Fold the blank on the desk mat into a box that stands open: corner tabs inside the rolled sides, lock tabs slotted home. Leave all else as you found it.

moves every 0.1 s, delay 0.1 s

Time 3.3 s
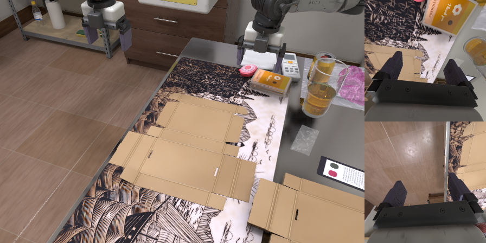C545 R449607431500600500594500465094e390573487 L552622428500600500594500465094e621588471

hold
R500498500 L500498500
R500491500e500491500 L500491500e500491500
R500483500e500482500 L500483500e500482500
R500476499e500476500 L500476499e500477500
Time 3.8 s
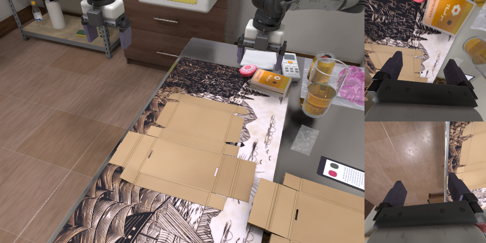C545 R449604431500600500594500465094e391572487 L552619429500600500594500465094e621587471

R500472500e501475500 L500472500e500476500
R500474500e501477500 L500475500e500478500
R500480500e500480500 L500480500e500481500
R500481500e500480500 L500481500e500480500
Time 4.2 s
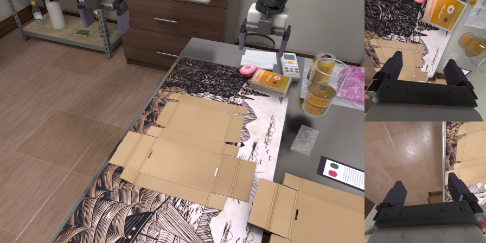C545 R449594431500600500594500465094e391562487 L552608428500600500594500465094e621577471

R500481500e500481500 L500480500e500480500
R500481500e500482500 L500481500e500481500
R500485500e499484500 L500486500e500483500
R500492500e499488500 L500492500e501487501
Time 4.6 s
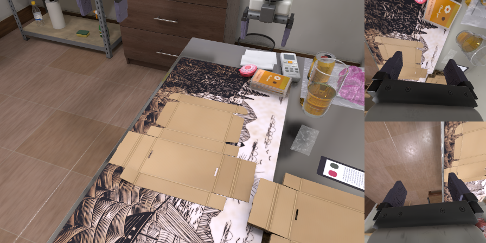C545 R449586431500600500594500465094e391554487 L552600428500600500594500465094e621569471

hold
hold
L500500501
hold
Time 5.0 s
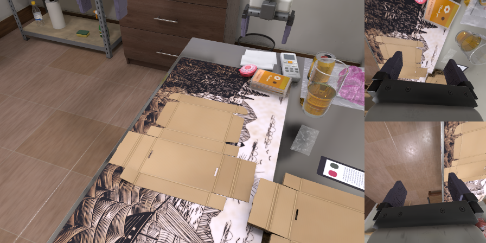C545 R449585431500600500594500465094e391551487 L552599428500600500594500465094e621566471

R500499500500500500496 L499500499500500500496
R496502497499495500500 L495501496499505500500
R492506494498488501489 L488504491498512501489
R486511489497479502500 L478507483496521501500
R481514484495471503480 L469510476495529501482
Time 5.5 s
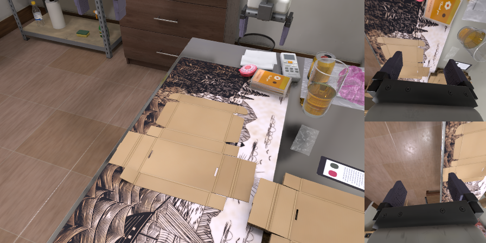C545 R447586430500600499596500473094e390552487 L550600427499600499591500458093e619566469

R477517481495465504500 L462511472493535500500
R475518479494462506488 L459512470492539500491
R474520479495461507500e493508503 L458513469491540499500
R473520479495460508491e493507503 L458514468491540498491
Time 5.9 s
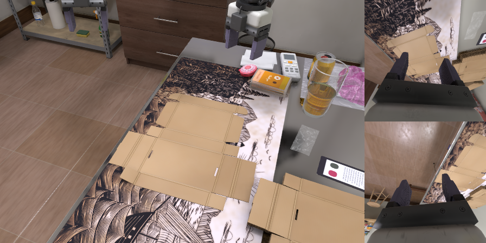C545 R439592422496600491598505519066e387556488 L536605416497600491561495421066e609568458

R474519479495460509500e493506504 L459513468491539497500
R474520479496461509491 L459513469490539496491e465502477
R474520479496461511500 L458513469489540495500
R474519479496461512491 L458512468489539494491
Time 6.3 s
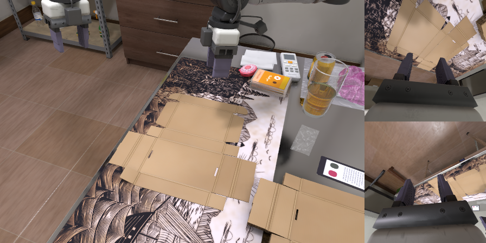C545 R428601413493598481571519568048e384559489 L518611402493598481508482402049e595570447

R475519479497461512500 L459513468489539493500
R475519479498462513491 L458513468488539492491
R474520479498462515500 L459513468488538491500
R474519479497462515491e499507500 L459513469488537490491
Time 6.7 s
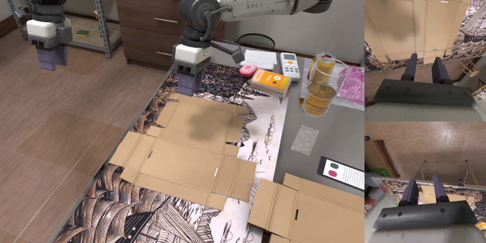C545 R417609404489595472520530593031e383564489 L501616389489595472453470417032e579572439

R474520479498462516500e501505499 L458513468487537489500
R474519479498463517491 L458513468487537489491
R475520479499463519500 L458513468487537488500
R475519479499464519494 L459513468486537486493
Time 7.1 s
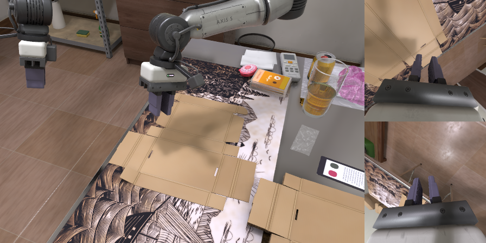C545 R406618395486591462462530588013e384567489 L484622376486592462414470459014e561574435

R475521479500464520500 L459514468485536485500
R475522479500465520495 L459515468485535485495
R479524481500470519500 L464518473487530487500
R483525485500477515500 L473521479490523489500
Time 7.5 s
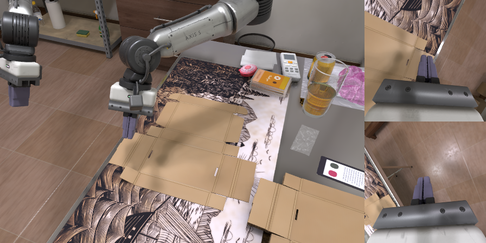C545 R395626386482587453418513555000e387573487 L466628362482587453402487514000e539577434

R491524492500486509500 L485521487494513493500
R497520497 L495518494497505497500
R501511499 L500511499
R502504499500500500500
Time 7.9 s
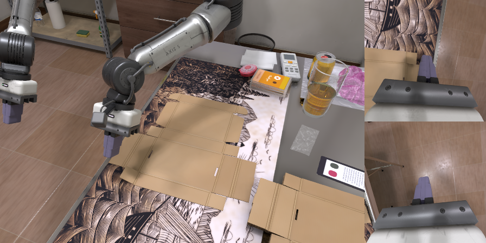C545 R390636383481584449407500536000e392580485 L459636357481584450407500536000e524582437

hold
R499500500 L500500499
hold
hold
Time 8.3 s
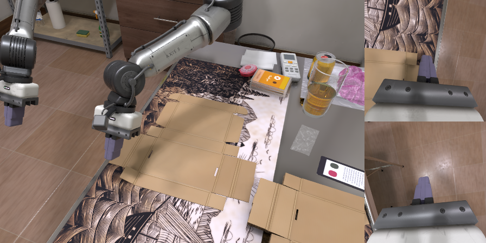C545 R391637382481584449407500536000e392580485 L459637356481584449407500536000e524583437

hold
Le500494499
Le499487499
Le497484499
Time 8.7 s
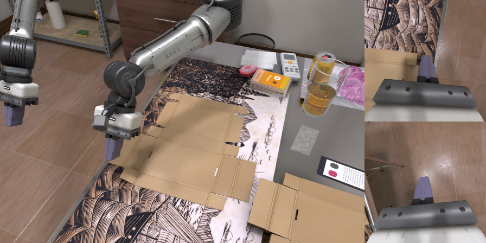C545 R391637382481584449407500536000e392580485 L459637357481584449407500536000e524582437

Le496483500
Le495486500
Le494485501
Le492485501
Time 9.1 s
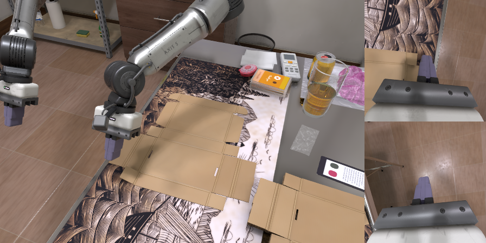C545 R391637382481584449407500536000e392580485 L459637356481584449407500536000e523576436

Le493486502
Le492488502
Le491487503
Le490487502
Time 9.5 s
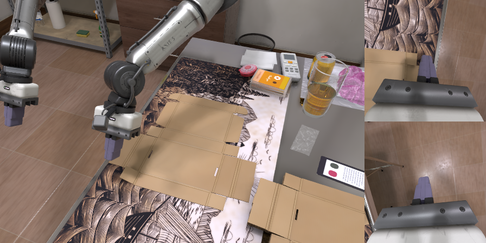C545 R391637382481584449407500536000e392581485 L459637356481584449407500536000e519570437

Le490489503
Re500498500 Le491491503
hold
hold
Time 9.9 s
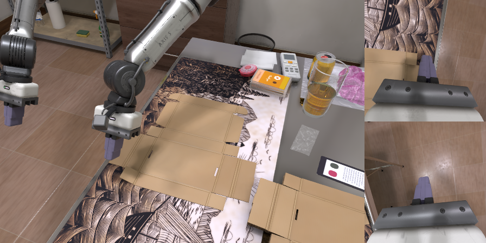C545 R391637382481584449407500536000e392580485 L459637356481584449407500536000e515566438

hold
hold
hold
L500500500 B500504501
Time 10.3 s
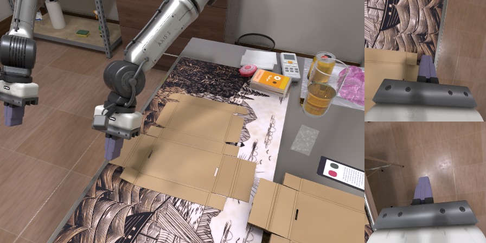C545 R391637382481584449407500536000e392580485 L459637356481584449407500536000e515565438

B500515502
B500529504
B500542505
B500553507
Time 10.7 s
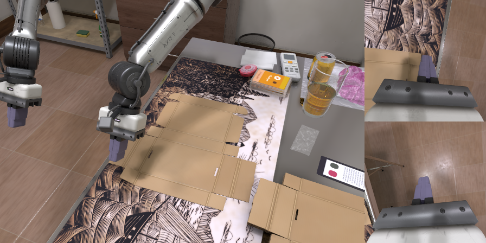C545 R395637380481584449406500535000e398580483 L464637355481584449406500535000e521566436

B500561508
B500565509
B501564509
B501562509
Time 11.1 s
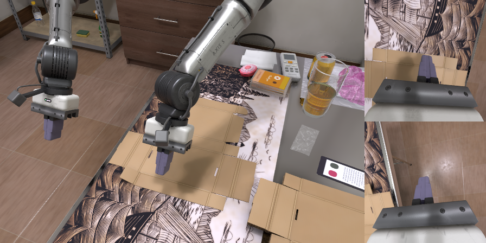C545 R424637369482584449406500533000e422580472 L493637345482584449406500533000e546566429

B501557508
B502548506
B502536505
B501523503
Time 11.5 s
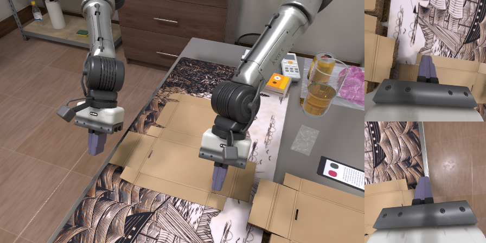C545 R451637359484584448405500531000e447580462 L521637336484584448405501531000e572566421

hold
hold
hold
hold
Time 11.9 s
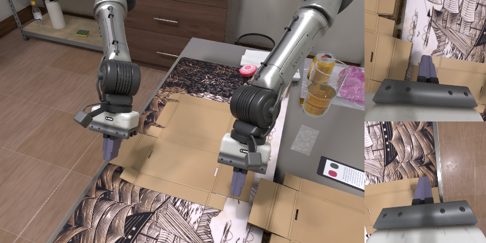C545 R457637356484584448405500530000e453580459 L527637334484584448405500530000e578566419

hold
hold
hold
hold
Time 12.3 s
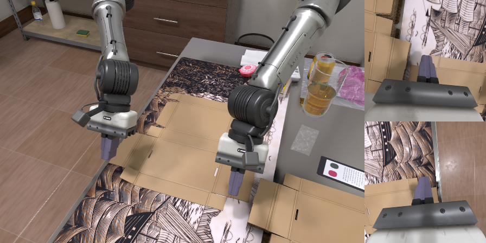C545 R457637356484584448405500530000e452580459 L527637334484584448405500530000e577566419

R500509499 L500509499
R502518499 L501518498
R503523500 L501523500e502525501
R501521501 L501521501e503523501
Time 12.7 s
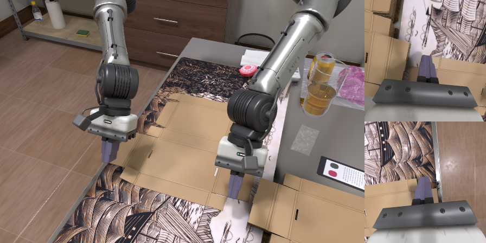C545 R457641356484584448405500530000e454582459 L526641334484584448405500530000e577569420

R500518501 L501518501e502518501
R500514501 L501514501e501512501
R500511502 L500511501e502510501
R500509502 L501508501e502507501
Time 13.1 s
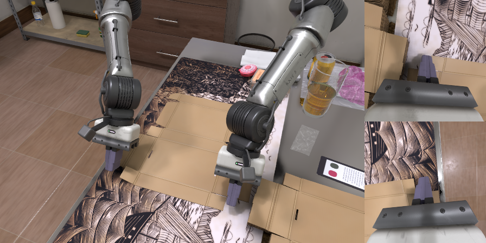C545 R457648357484584448405500530000e457587459 L527648335484584448405500530000e578577420

R500504501 L501505501
hold
hold
R501502504 L501502504
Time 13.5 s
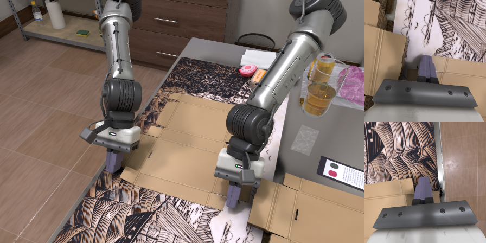C545 R457650357484584448405500530000e457588459 L527650335484584448405500530000e578579420

R503501507 L503501507
R505501513503500499500 L505501513503500499500e514492495
R507502518506500498500 L506502518506500498500e517495495
R508502521509500497500 L508502521509500498500e519496495
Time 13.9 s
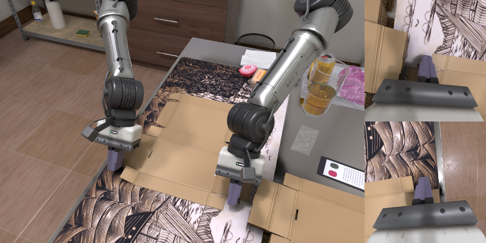C545 R458650359484585449405500530000e453587460 L528650337484585449405500530000e581576419

R509502523511499497500 L510503524511500497500e519494496
R511503525512499496500 L512503528512500496500e521496496
R513503525512498496500 L513503529512499496500e519495496
R514503522512497496500 L516503529512497496500
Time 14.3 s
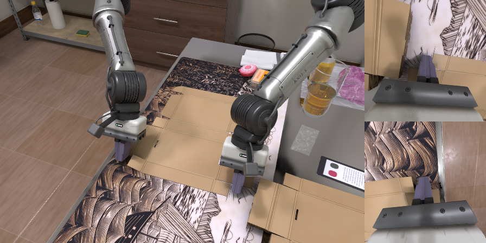C545 R462650368488591461405500530000e448585462 L531650346488591461405500530000e590574417

R515503518511496497500 L519503528512495497500
R515502512510495497500 L519503526510495497500
R515502508508494498500 L518502522508495498500
R510502504505496499500 L511502513505496499500
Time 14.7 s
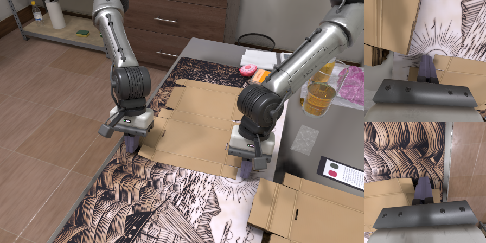C545 R467651376494597476403500524000e448584462 L538651358494597475403500525000e598571416

L504501505
hold
hold
R500495500 L500493501
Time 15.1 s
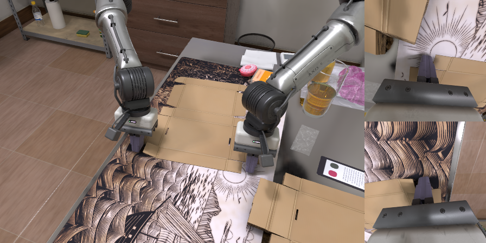C545 R470651376495598480402500521000e450585462 L541651361495598479402500521000e601570416

R500488500 L498485503501500499511e501488499
R500479499 L491481513504500499500
R500475497 L481485526507500498525
R502482492502500499500 L475491536509500498500e486489501
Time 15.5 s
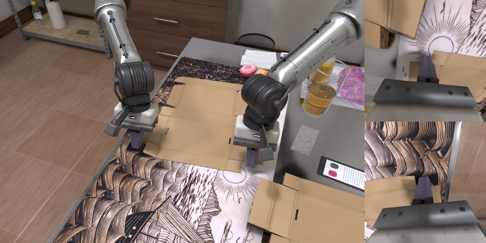C545 R470647376495598480402500521000e449582462 L540646363496598482402500521000e601566416

R504492488504500499500 L472495541510500498528
R505502490 L476498537510500498500
R503506496 L481500529508500498512
R500506500 L488505519505500499500
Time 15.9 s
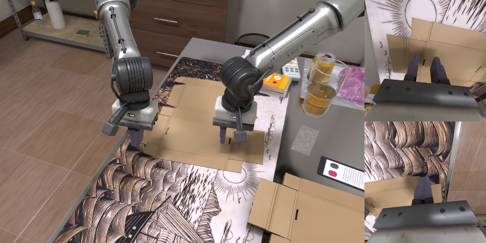C545 R471642373496599483402500521000e455581458 L529644379499600495402500521033e595563416

L493507510503500500500
L498505504
R501500499 L500502500
hold
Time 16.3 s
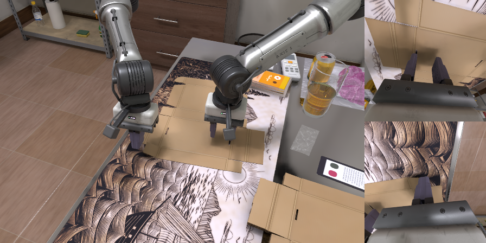C545 R471644373496598483402500521000e455582458 L525646384500600500402500521036e592565416

hold
hold
hold
R499506501 L499507501
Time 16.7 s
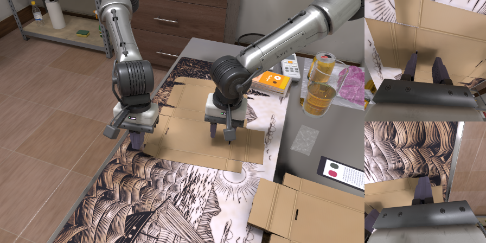C545 R471644373496598483402500521000e455582458 L525646384500600500402500521036e592565416

R498511502 L498514502
R498512502 L498515503500500499500
R499509501500500499500 L499511502
R500505500 L501511501
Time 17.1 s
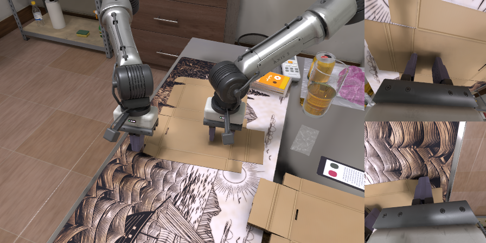C545 R471647373496599483402500521000e455584459 L525650385500600500402500521036e591568417

L502511501e497504500
L501508501
R500500500
hold
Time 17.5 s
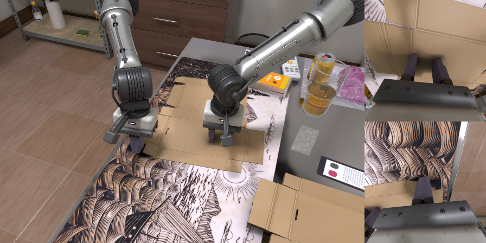C545 R471648373497598483402501521000e455584459 L525652385500600500402500521036e590568417

hold
R502503501500501501500
R504506502
R506505501
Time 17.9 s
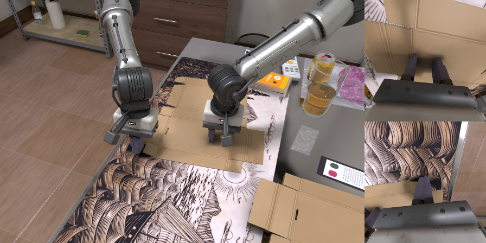C545 R471649373496598483402500521000e456585459 L525652385500600500402500521036e590568417

R506500500
R508493499
R510489499e502490497
R514491498
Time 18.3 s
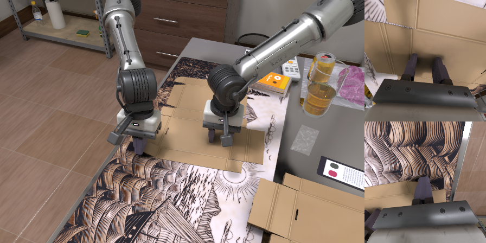C545 R473649373495598483402499522000e457585458 L525652385500600500402500521036e590568417

R518495497
R522499496
R523500496
R519499496
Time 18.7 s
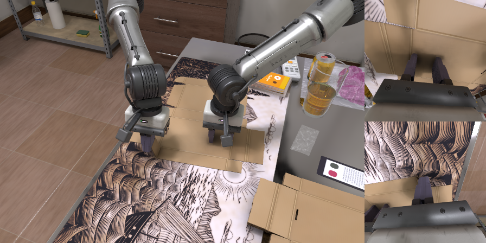C545 R479646372496599483402500522000e460582457 L525652385500600500402500521036e590568417

R517499496
R512500498
hold
hold
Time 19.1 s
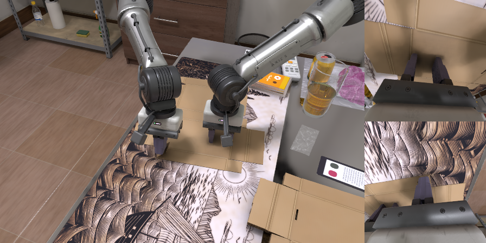C545 R486646370496598483402500522000e466583455 L525652385500600500402500521036e590568417

hold
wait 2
R501501502
hold
hold
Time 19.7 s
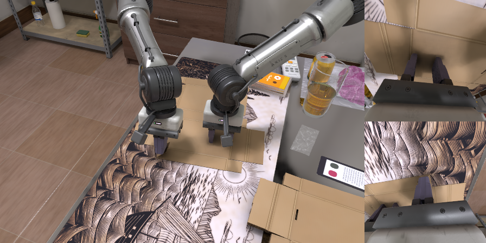C545 R486645370496598483402500522000e466583455 L525652385500600500402500521036e590568417

hold
R497494508
R493487516
R488487529
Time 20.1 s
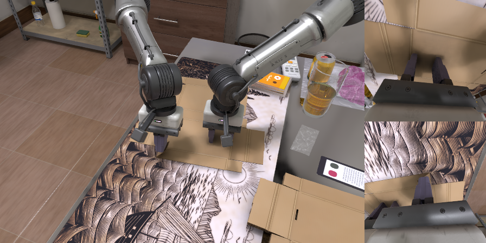C545 R486644372496598483402500522000e464582455 L525652385500600500402500521036e590568417

R488492539500499499500e449486521
R489499548
R490502550
R491506551
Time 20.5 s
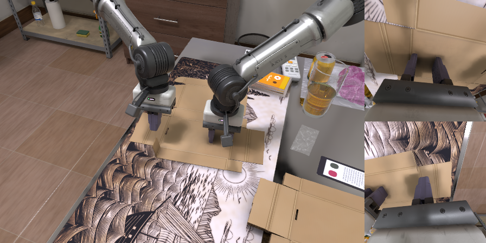C545 R481641388497598482402501521000e444577463 L525652385500600500402500521036e590568417

R492508550
R496513544e474500522
R499518535
R501519524
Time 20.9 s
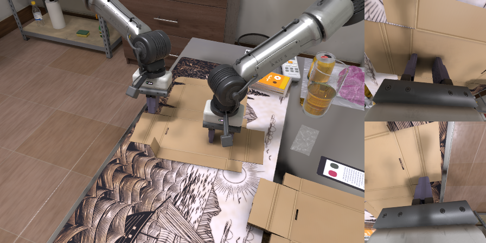C545 R478645407497598482402500521000e429576474 L525652385500600500402500521036e590568417

R502517515
R502512507
R502510503
R503506500
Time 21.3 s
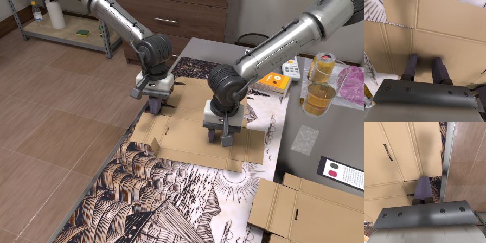C545 R479651412497598483402501521000e427579477 L525652385500600500402500521036e590568417

R505503500
R507503499
R509502499500500500500
hold
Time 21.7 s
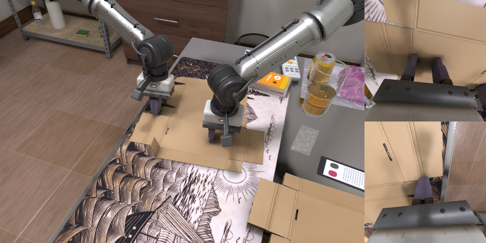C545 R480652412496599483402500521000e428580476 L525652385500600500402500521036e590568417

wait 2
R504501500
R503499500
R504496500
R503494500
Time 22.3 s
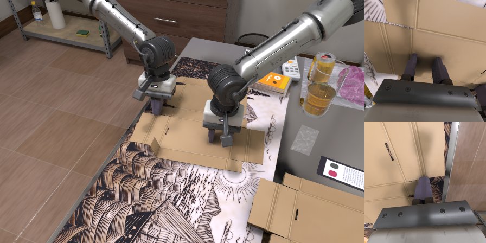C545 R480651412496599483402499521000e428580475 L525652385500600500402500521036e590568417

R498496501
R493499502
R493503502
R499506501
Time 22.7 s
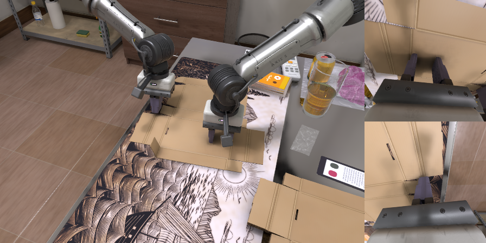C545 R479650412496598483402500521000e427579476 L525652385500600500402500521036e590568417

R505506500
R509502499
R508497499
R505493499
